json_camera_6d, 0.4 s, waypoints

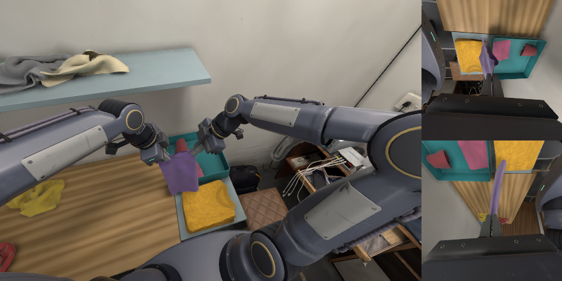R -58 39 546, -63 55 54, 27 81 -51, 2. L -152 56 522, 18 48 86, -28 -81 51, 2. Base. Camera 1573, 0 -68 -73
{"right": {"position": [-0.058, 0.039, 0.546], "rotation": [0.725, 0.173, 0.667, 0.275, 0.815, -0.511], "gripper": 0.002}, "left": {"position": [-0.152, 0.056, 0.522], "rotation": [-0.944, 0.329, 0.008, -0.279, -0.812, 0.513], "gripper": 0.002}, "base": [0.000, 0.000, 0.000]}

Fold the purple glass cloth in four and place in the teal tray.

{"right": {"position": [-0.012, 0.007, 0.578], "rotation": [0.724, 0.168, 0.669, 0.274, 0.820, -0.503], "gripper": 0.000}, "left": {"position": [-0.106, 0.025, 0.553], "rotation": [-0.944, 0.331, 0.013, -0.280, -0.817, 0.504], "gripper": 0.000}, "base": [0.000, 0.000, 0.000]}
